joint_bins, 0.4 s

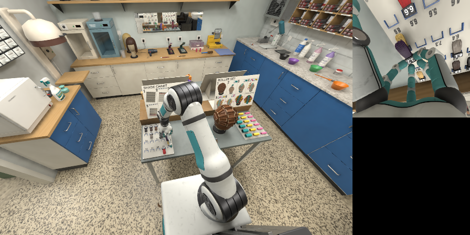R joints -17 46 101 -1 32 6, 571 153 73, 0 -1 -100, 98 20 0, 93, tips 0 -119 127, 17 -3 144, 13 18 146, -13 18 147, -17 -3 143. Torso joints 762. Base. Head -11 48. Camera 20 173 906, 65 -13 -75, -19 -98 0

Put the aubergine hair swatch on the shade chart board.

94 129 131 129 125 186 150 128 128 128 128 128 128 128 128 128 128 128 128 128 128 128 128 128 128 128 128 128
